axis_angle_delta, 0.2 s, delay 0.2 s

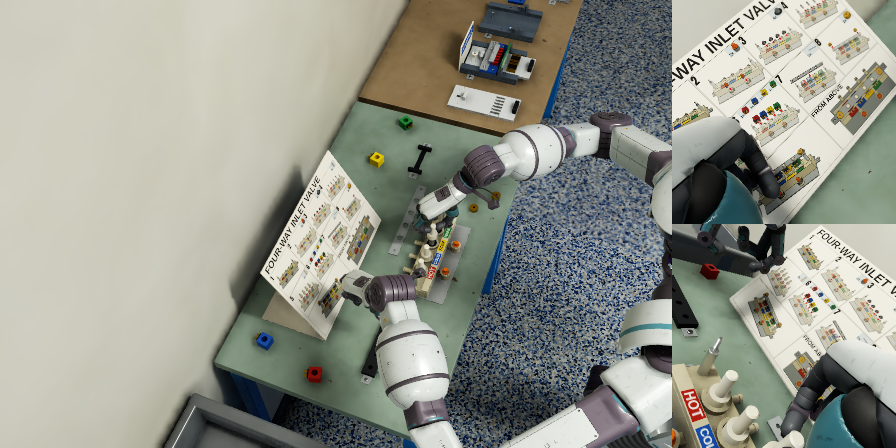R 657 -135 104, 8 4 -100, 80 59 9, 2, tips 24 42 132, 27 72 135, 9 56 79. L 737 166 133, 0 0 -100, -94 34 0, 27, tips 24 -25 133, 25 -92 135, 8 -54 93. Base. Camera 334 975 1772, 28 -50 -82, -91 -40 -7

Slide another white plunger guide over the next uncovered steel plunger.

right position: 0.0 0.0 -1.0; gripper: 0.0; thumb: 0.2 0.5 -0.1; index: 0.1 -0.5 -0.3; middle: 0.0 0.0 0.0
left position: 0.0 0.0 0.0; gripper: 2.8; thumb: 0.0 0.0 0.0; index: 0.0 0.1 0.0; middle: 0.0 0.0 0.0
base: 0.0 0.0 0.0
